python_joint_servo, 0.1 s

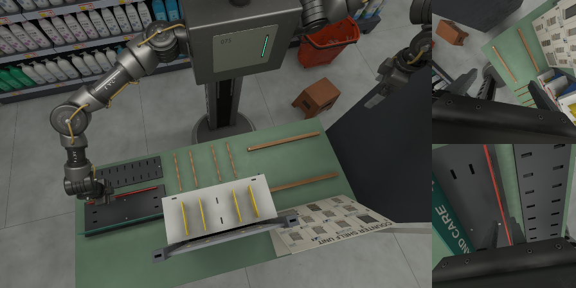R joints 75 65 -121 60 -46 15 3, 412 -674 69, 0 0 -100, -100 0 0, 26. L joints 158 50 -135 126 -78 38 -161, 381 379 508, 0 0 -100, 71 -70 0, 110. Torso joints 824. Base. Camera 667 -220 1109, -35 8 -93, 23 97 -1
right.servo_j([1.301, 1.141, -2.118, 1.056, -0.805, 0.260, 0.047])
right.gripper.move(0.026)
left.servo_j([2.755, 0.878, -2.362, 2.203, -1.361, 0.663, -2.818])
left.gripper.move(0.110)
torso.move(0.824)
base.move(0.000, 0.000, 0.000)

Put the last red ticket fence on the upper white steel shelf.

right.servo_j([1.289, 1.137, -2.117, 1.050, -0.793, 0.257, 0.048])
